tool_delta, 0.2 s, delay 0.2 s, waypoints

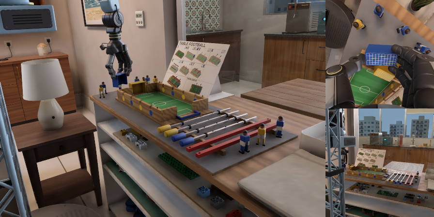R -252 285 1450, 0 100 0, 50 0 87, 76, tips 0 -46 175, 30 36 177, 0 52 178, -30 36 177. Base. Camera 420, -2 32 95, 100 6 0

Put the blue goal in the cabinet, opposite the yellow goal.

R468493466501500529485t500505500i500503501m500487500r500503501 B500500500
